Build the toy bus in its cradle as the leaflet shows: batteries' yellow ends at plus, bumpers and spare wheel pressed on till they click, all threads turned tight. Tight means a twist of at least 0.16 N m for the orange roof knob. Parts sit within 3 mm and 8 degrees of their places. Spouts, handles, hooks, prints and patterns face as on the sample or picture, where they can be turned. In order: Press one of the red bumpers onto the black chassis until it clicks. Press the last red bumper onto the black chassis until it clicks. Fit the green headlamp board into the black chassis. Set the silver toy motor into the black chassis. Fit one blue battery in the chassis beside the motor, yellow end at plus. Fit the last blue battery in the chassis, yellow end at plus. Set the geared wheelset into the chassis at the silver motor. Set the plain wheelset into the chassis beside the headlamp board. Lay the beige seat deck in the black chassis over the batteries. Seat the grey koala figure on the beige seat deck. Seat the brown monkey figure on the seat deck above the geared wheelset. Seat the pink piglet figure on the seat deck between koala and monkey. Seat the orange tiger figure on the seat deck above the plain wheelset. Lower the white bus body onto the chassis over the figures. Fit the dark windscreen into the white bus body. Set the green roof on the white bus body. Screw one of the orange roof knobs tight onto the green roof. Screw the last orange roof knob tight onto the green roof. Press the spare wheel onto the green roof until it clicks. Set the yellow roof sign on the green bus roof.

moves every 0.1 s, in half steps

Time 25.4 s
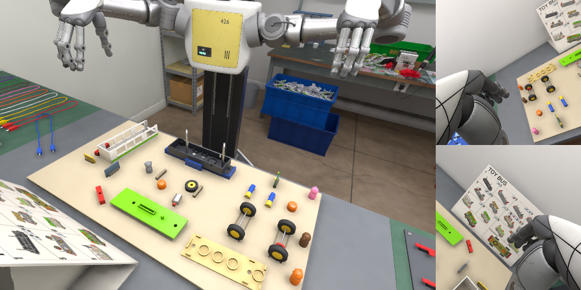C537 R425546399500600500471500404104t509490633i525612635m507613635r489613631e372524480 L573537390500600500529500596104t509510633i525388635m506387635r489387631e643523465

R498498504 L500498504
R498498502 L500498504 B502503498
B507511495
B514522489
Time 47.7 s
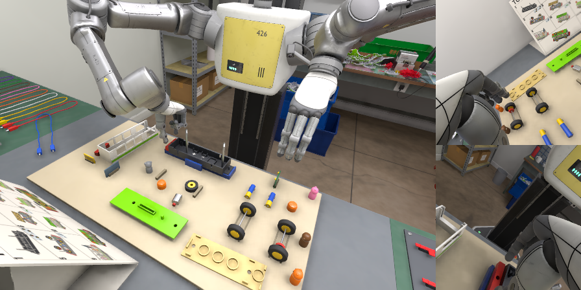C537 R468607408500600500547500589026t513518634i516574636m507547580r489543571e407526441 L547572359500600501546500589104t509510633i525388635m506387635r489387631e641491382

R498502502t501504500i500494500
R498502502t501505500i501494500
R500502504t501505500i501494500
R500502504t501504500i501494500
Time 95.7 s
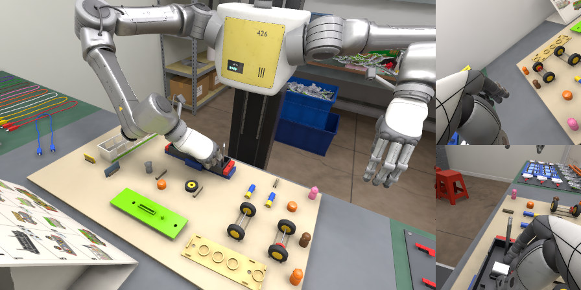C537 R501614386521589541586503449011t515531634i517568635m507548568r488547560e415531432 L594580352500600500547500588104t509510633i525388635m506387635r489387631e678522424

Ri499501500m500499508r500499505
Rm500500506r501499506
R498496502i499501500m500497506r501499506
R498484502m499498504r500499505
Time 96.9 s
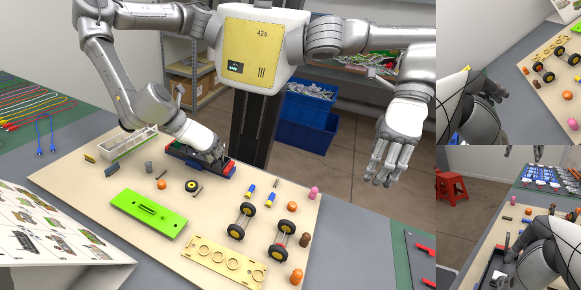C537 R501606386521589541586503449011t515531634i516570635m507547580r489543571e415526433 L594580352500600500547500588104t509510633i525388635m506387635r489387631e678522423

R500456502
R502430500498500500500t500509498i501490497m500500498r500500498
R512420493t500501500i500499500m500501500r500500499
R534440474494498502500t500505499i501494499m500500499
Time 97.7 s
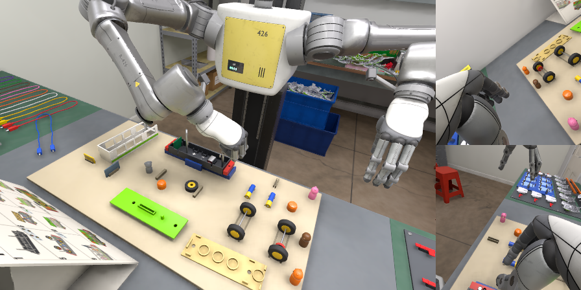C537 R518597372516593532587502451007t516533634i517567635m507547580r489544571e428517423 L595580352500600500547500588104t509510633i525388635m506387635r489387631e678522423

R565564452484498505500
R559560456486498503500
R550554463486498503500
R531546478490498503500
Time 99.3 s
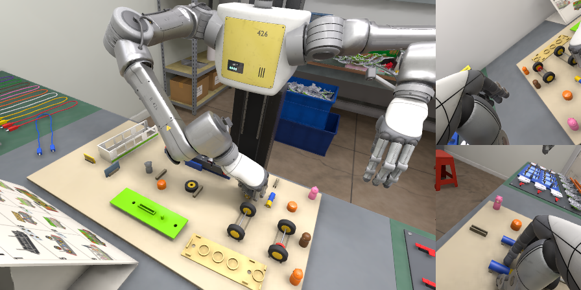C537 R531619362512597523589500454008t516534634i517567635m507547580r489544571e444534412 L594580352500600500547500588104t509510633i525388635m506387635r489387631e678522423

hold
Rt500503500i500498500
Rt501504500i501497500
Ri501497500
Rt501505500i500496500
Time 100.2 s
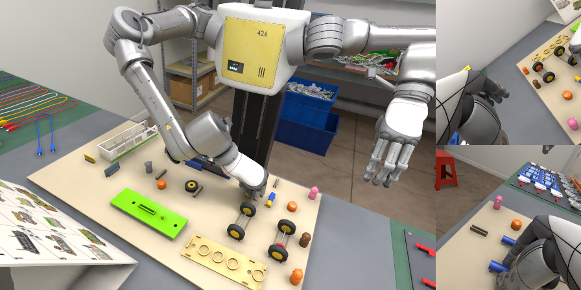C537 R531619362512597523589500454003t516536635i517563635m507547580r489544571e444534412 L594580352500600500547500588104t509510633i525388635m506387635r489387631e678522423

Rt501514496i502489496m500500496
Rt501513495r500500497
Rt501514495i501489496m500500497r500500497
Rt501511497i501490497m500500497r500500497
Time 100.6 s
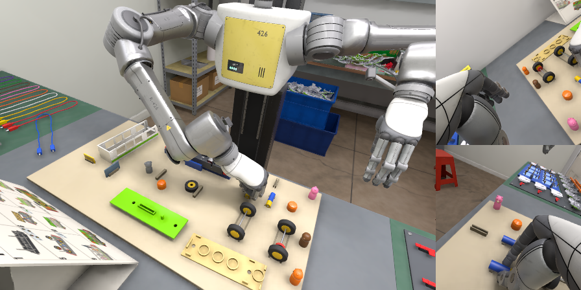C537 R531619362512597523589500454001t516538634i517562635m507547575r489544567e444534412 L594580352500600500547500588104t509510633i525388635m506387635r489387631e678522423

Rt500507498i501494498m500500497r500500497
Rt500505499i501496499m500500497r500501497
Rt500507498i501494498m500500497
R498486502t500506499i501495499
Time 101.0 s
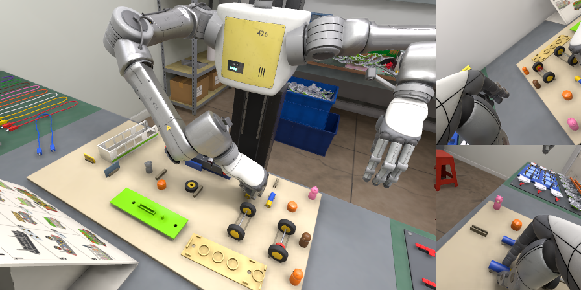C537 R531619362512597523589500454002t516537634i517563635m507548572r489545563e444534412 L594580352500600500547500588104t509510633i525388635m506387635r489387631e678522423

R498462502t500506499r500501499
R498432504t500506498
R494406506t500506498
R479396519t500506498r500500501
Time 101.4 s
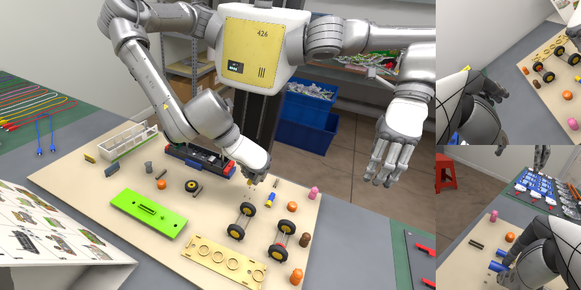C537 R530603362512597522588500453001t516538634i518563636m507548571r489545563e442524414 L594580352500600500547500588104t509510633i525388635m506387635r489387631e678522423

R458398537t500506498i500494498
R437418554t500506498
R420444567t500507498i501492497r500500499
R408464574t500509497i501491497m500501498r500501498
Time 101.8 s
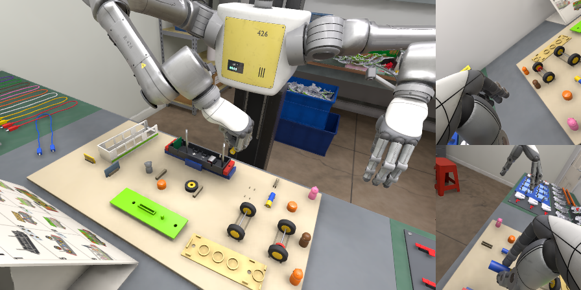C537 R518589372512597522588499453001t516537634i517563635m507548571r489545563e429509425 L594580352500600500547500588104t509510633i525388635m506387635r489387631e678522423

R405476578t501511497i502490497
R409498576502500500500t501512496i502490496m500501498r500501498e422500575
R416528571t501513496i502488496m500500498e430522566
R437560554t501513496
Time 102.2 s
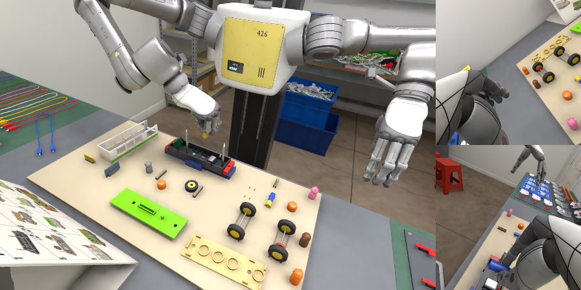C537 R497590389513597521588499453001t516538634i517562635m507549568r489547561e412508442 L594580352500600500547500588104t509510633i525388635m506387635r489387631e678523424

R464588530t501513496
R485588513t500511497i501490497
R496566506t500509497i501491497
R500538506t500510497i502490496
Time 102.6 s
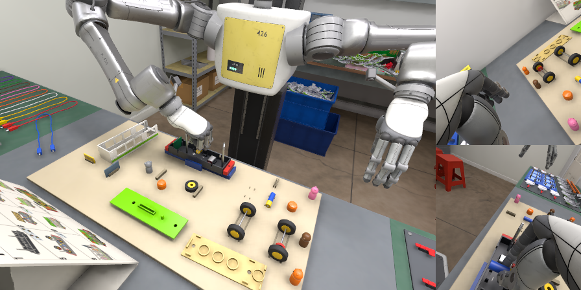C537 R494606392512597523588500453001t516538634i517562635m507549568r489547561e408518442 L594580352500600500547500588104t509510633i525388635m506387635r489387631e678523424

R498514504t500509497i502491497
Rt500506499i501495499
R498498502t499506499m500500502r500499501
Rt499506498i500495498r500499502
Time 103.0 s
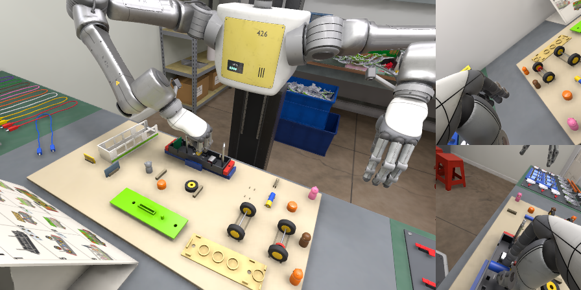C537 R494607392512597523588500453002t516538635i518563636m507548568r489546561e408520441 L594580352500600500547500588104t509510633i525388635m506387635r489387631e678523424

R500498502494502502500t500506498m500499503
R500498502486502507500t500506498
R500496504483500509500t500505498r500500501
R500498504481500509500t500505498
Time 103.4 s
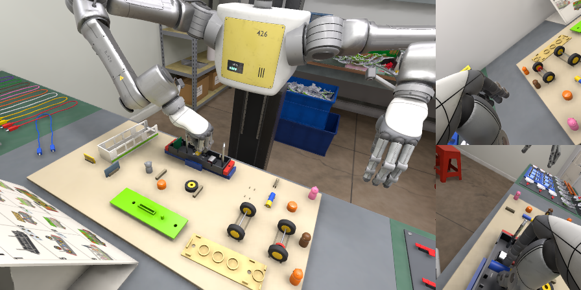C537 R494607392508599515588500453001t516538634i517563635m507547571r489546563e409516442 L594580352500600500547500588104t509510633i525388635m506387635r489387631e678523424

R500502504484500507500t499505499
R500508504492500504500t499506499
R500508504t500506499
R502506508t500506498
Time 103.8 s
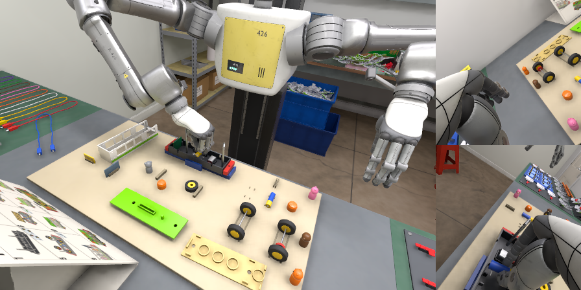C537 R494609392505600508588499453002t516537634i517563635m507547571r489546563e410513441 L594580352500600500547500588104t509510633i525388635m506387635r489387631e678522423

R502506508504500498500t499506498
R500508504508500496500t499506498
R496510498516500493500t499506499
R496512494521500489500t499506499
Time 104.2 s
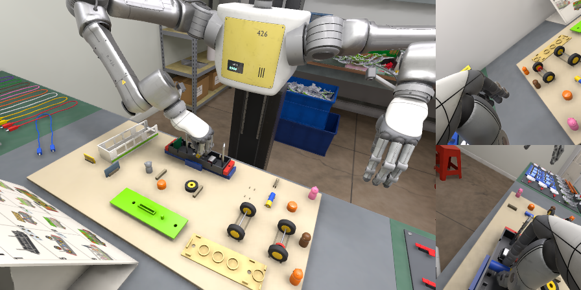C537 R494611392509598516588500453001t516537634i517563635m507547571r489546563e409517441 L594580352500600500547500588104t509510633i525388635m506387635r489387631e678523423

R496508494519500489500t499505499
Rt499507497i501494498
R498504502t499509497i501492498m500501499r500500499
Rt500510497i502491497m500501498r500501498
Rt500511497i502490497
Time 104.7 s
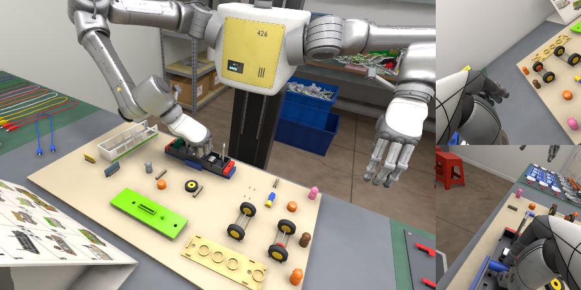C537 R494611392512597523588500452002t516537634i517563635m507548570r489546562e408523440 L594580352500600500547500588104t509510633i525388635m506387635r489387631e678522423

R498498502t500512496i502489496m500500498r500501498
Rt500512497
R500500502t500512497
Rt500512497
R498498502t500512496
Rt500512496
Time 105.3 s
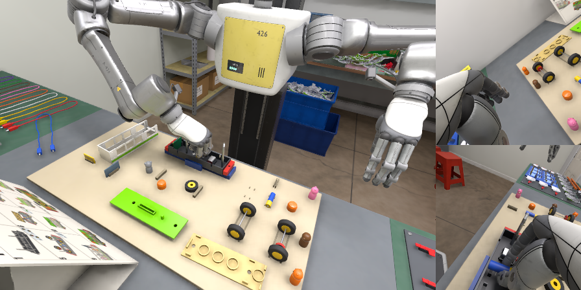C537 R494611392512597523588500452001t516538634i518563635m507548568r489547560e408522440 L594580352500600500547500588104t509510633i525388635m506387635r489387631e678522423

Rt500512496
Rt499511496
R500500502t500508498i501492498
R500502502t500502499i500498499
Rt500499500i500501500
R498504502
Ri500501500
Rt500499500i500501500
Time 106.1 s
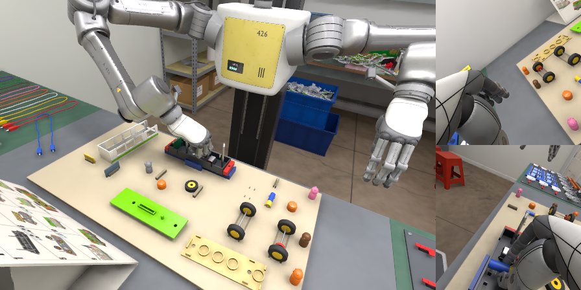C537 R494612392512597523588500452004t516536634i518565635m507548568r489547560e408523440 L594580352500600500547500588104t509510633i525388635m506387635r489387631e678523423

R500498504t500498500i500502500
hold
Rm500500501r500499501
Rt500499500i499500500m500500504r500498505
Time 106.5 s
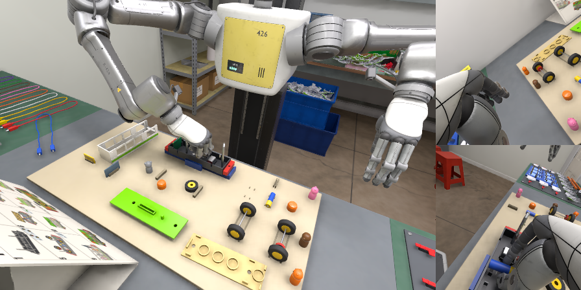C537 R494612392512597523588500452007t516534634i518566635m507548568r489547560e408523440 L594580352500600500547500588104t509510633i525388635m506387635r489387631e678523424

Ri499500500m500499505r500497507
Ri499501500m499499508r500498507
R500496502r500499506
R500486502m500501504
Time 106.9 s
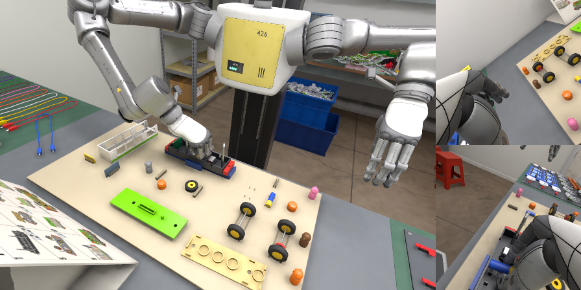C537 R494612392512597523588500452007t516534634i517567635m507547576r489543569e408523440 L594580352500600500547500588104t509510633i525388635m506387635r489387631e678523424

R500476502m500500502
R500472502m500500502r500500501
R498474504m500500502
R498484502m500500502
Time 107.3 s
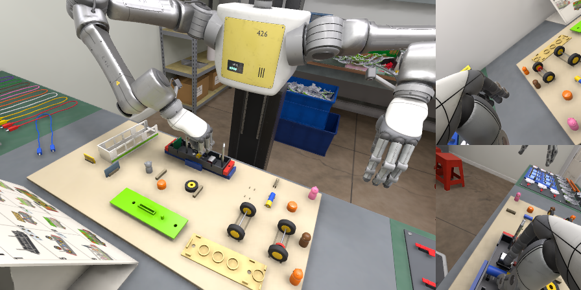C537 R494607392512597523588500452008t516534634i517568635m507547579r489543571e408519441 L594580352500600500547500588104t509510633i525388635m506387635r489387631e678523424

hold
hold
R498498504498500500500
R500492508484500507500t500504500i500497500
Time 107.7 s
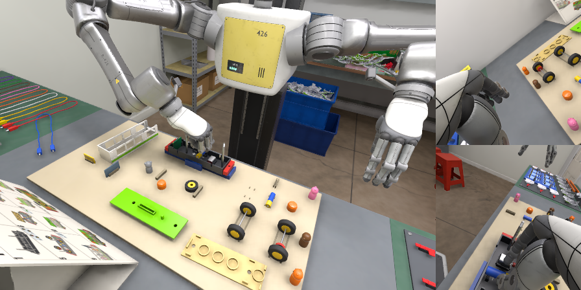C537 R494606392512597522588500452007t516534634i517568635m507547580r489543571e408519442 L594580352500600500547500588104t509510633i525388635m506387635r489387631e678523423

R503488510471500516500t501505500i500496500
R505498512469498518500t501505500i501496500
R505510510475498514500t501505500i501495500
R500514506486500507500t501504500i501496500
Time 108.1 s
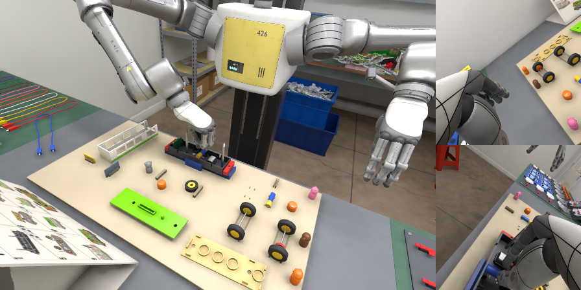C537 R494606393502600504588500453001t517539634i517564635m507547580r489543571e413507441 L594580352500600500547500588104t509510633i525388635m506387635r489387631e678523424

R498514502494500502500t501504500i500495500
R498516502t501504500i500495500
R498516504t500504500i500495500
R500516504t500504498i501495498
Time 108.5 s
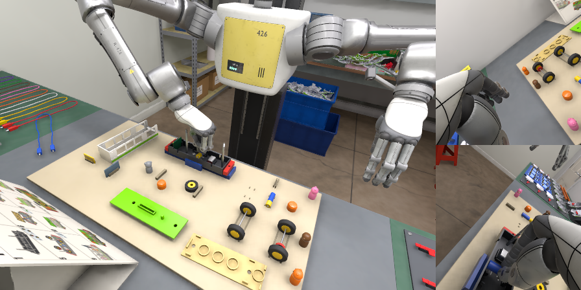C537 R494609392500600499588499453000t517543635i517558636m507547580r489543571e414507440 L594580352500600500547500588104t509510633i525388635m506387635r489387631e678522423

R500522504t500506497i501493497m500500498r500500498
R498522502t500506497i501494497m500500497
R496522504t501507498i501495498r500500497
R498520504t501507498m500500498
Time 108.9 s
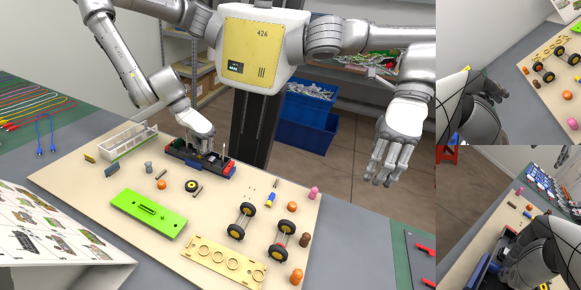C537 R494612392500600499588499453000t517543634i518558635m507547577r489543569e414509439 L594580352500600500547500588104t509510633i525388635m506387635r489387631e678522423

R498516504
R498508504
R498498504
R498484504
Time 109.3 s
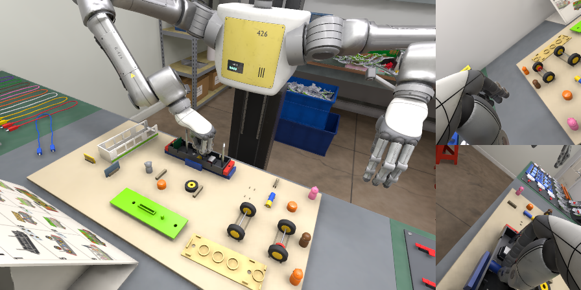C537 R494612392500600499588499453000t517544634i518558635m507547576r489543568e414509439 L594580352500600500547500588104t509510633i525388635m506387635r489387631e678522423

R500470504
R500464504t500505499i501494498m500500499r500501499
R500468502t500506498i501493497
R498482502t500507498i501492497m500500499
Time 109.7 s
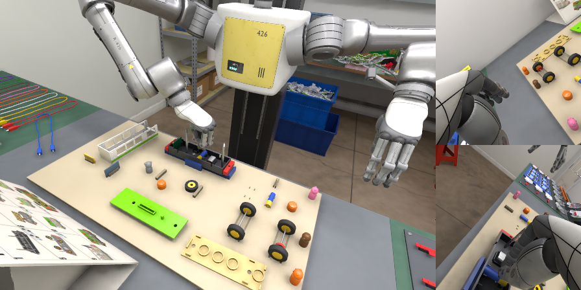C537 R494606393500600499588499453000t518545634i518557635m507547576r489544567e414504441 L594580352500600500547500588104t509510633i525388635m506387635r489387631e678523424

Rt501509497i502491497m500500499r500500499
Rt501510496i502490496m500500498
Rt501510496i502489496r500500498
Rt501511496m500500498r500501498
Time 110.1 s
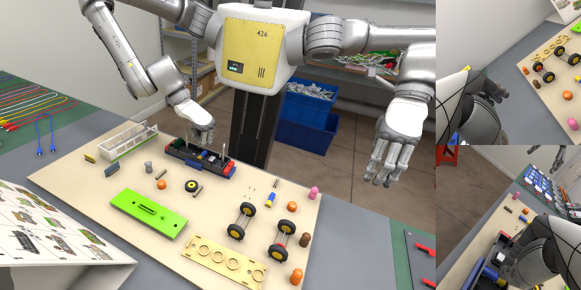C537 R494605392500600500588500453000t518545633i518557635m507547574r489544566e413504441 L594580352500600500547500588104t509510633i525388635m506387635r489387631e678522423

Rt500501499i500498499m500500497r500501497
R500498502t500500499i500499500m500501497
Rm500500499r500500499
Rt500501500m500500501r500500501
Rt499495501i499502500m500499505r500499504
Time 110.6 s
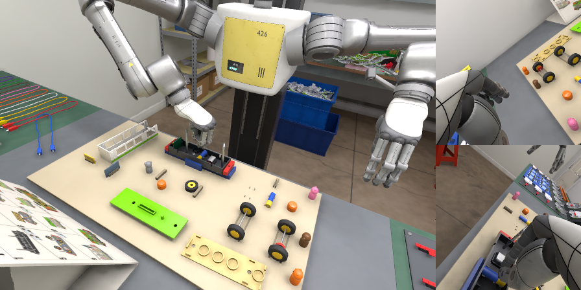C537 R494605392500600500588500453000t517543633i518557635m507547571r489545563e414504441 L594580352500600500547500588104t509510633i525388635m506387635r489387631e678522423

R500498504t499496501i499501501m500500509r500498507
R500480504t499494500i499507500r500498507
R500456502t499493500i499509499
R506428498502500500500
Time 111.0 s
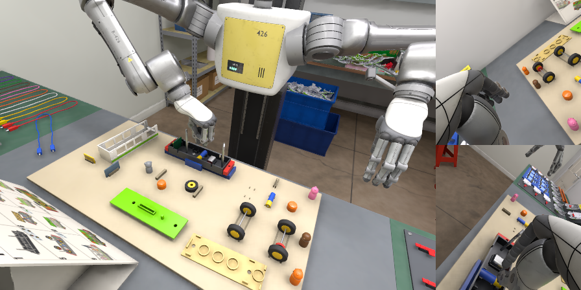C537 R494600392500600499588499453002t516537634i517563635m507547580r489543571e413501443 L594580352500600500547500588104t509510633i525388635m506387635r489387631e678522423

R515408491
R538428470506500498500
R567470444510500495500
R582512429512500493500
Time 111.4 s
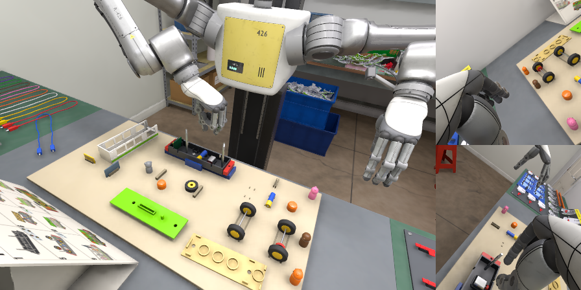C537 R503586386502600504588500453008t516534634i517567635m507548580r489543572e420495440 L594580352500600500547500589104t509510633i525388635m506387635r489387631e678522423

R584538427512500493500
R582550431510500493500
R582552433510500493500
R584554433510500493500
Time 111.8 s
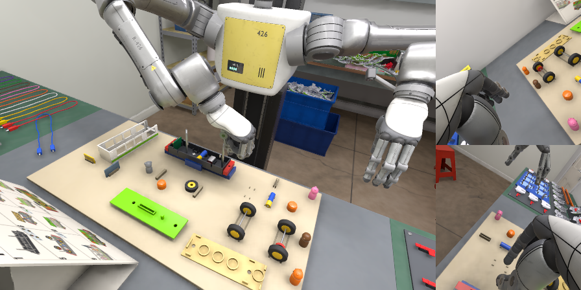C537 R521596370506599514589501454008t516533634i517568635m507548580r489543572e435508421 L594580352500600500547500588104t509510633i525388635m506387635r489387631e678522423

R584554433509500491500e576594435
R580552435508500494500e579596445
R574550439508500494500e583590455
R553546457
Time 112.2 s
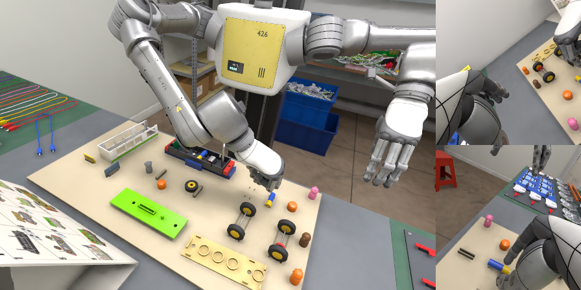C537 R539607356511597523589501454008t516533634i517568635m507548580r489543572e452526409 L594580352500600500547500588104t509510633i525388635m506387635r489387631e678522423

R529542478500502498500
R510528493
R500512500
hold
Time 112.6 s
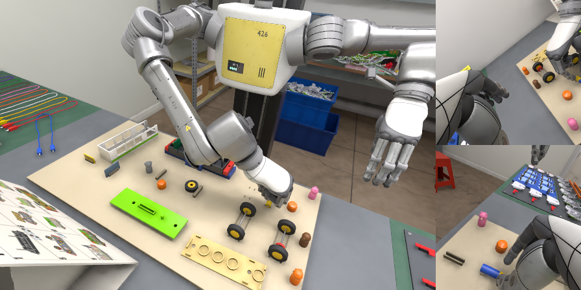C537 R543613352512597523589501454008t516533634i517568635m507548580r489543572e457533407 L594580352500600500547500588104t509510633i525388635m506387635r489387631e678522423

hold
R500512502
R500524502500498498500
R500526502
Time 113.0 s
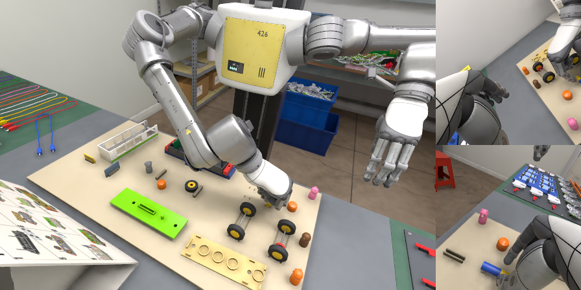C537 R543616352512597523589500454008t516533634i517568635m507548580r489543572e458536407 L594580352500600500547500588104t509510633i525388635m506387635r489387631e678522423

R498522502
R498512504
hold
hold
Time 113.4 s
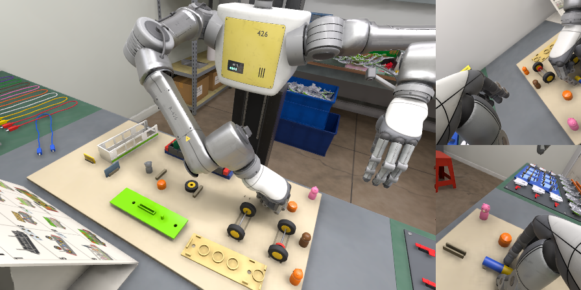C537 R543619352512597523589500455008t516534634i517568635m507548580r489543572e458538407 L594580352500600500547500588104t509510633i525388635m506387635r489387631e678522423

Rt500499501
Rt500500501
Rt500504501i500497501
Rt501505500
Rt501506499i500496500
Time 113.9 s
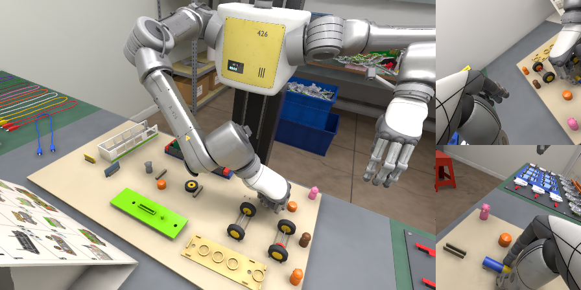C537 R542619352512597523589500454004t516536635i517565636m507547580r489543572e458538407 L594580352500600500547500588104t509510633i525388635m506387635r489387631e678522423

Rt501508499i501494499
Ri501494500
R500500502t501504499i501496499r500501499
Rt501509497i501492497m500500497r500501498
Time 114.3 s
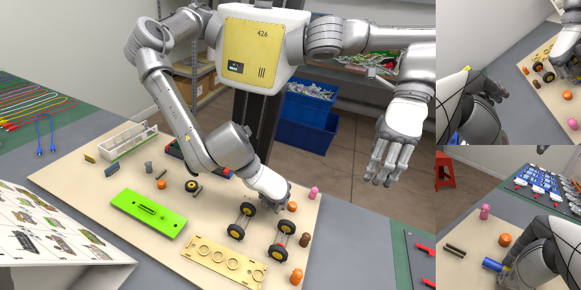C537 R543619352512597523589500454002t516537635i517563636m507547580r489543571e458538407 L594580352500600500547500588104t509510633i525388635m506387635r489387631e678522423

Rt501514495i502487495r500500497
Rt501514495m500500496r500500497
Rt501515495i502487495m500500497r500500497
Rt501514496m500500497r500500497
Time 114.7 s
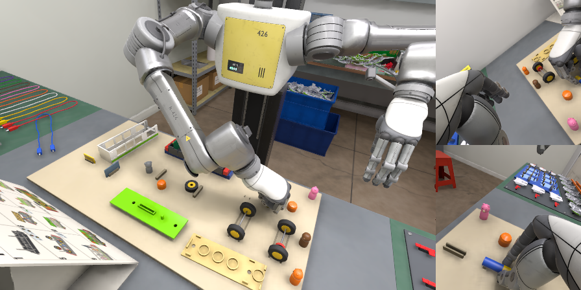C537 R543619352512597523589500454001t516538634i517562635m507548576r489544567e458538407 L594580352500600500547500588104t509510633i525388635m506387635r489387631e678522423

Rt501514496m500500497r500500497
Rt501514496i502487496m500500497r500501497
Rt501514495m500500497r500501497
R500496502t501514496m500500497r500501497
